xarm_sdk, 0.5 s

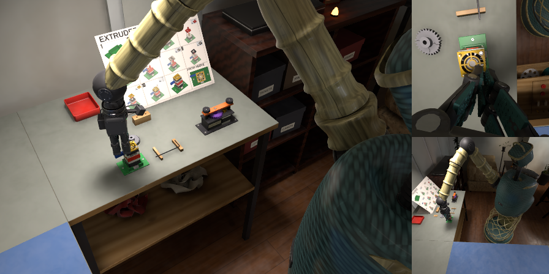R 725 -255 101, 0 0 -100, -42 91 0, 5. Base. Camera 293 447 895, 17 -71 -68, -97 -26 2
arm.set_servo_cartesian([724.7, -255.0, 101.1, -179.7, 0.1, -155.4])
arm.set_gripper_position(37)
base.move(0.0, 0.0, 0.0)

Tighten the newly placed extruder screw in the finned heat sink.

arm.set_servo_cartesian([720.3, -248.6, 101.3, -179.7, -0.1, -126.2])
arm.set_gripper_position(151)
base.move(0.2, 0.1, 0.0)
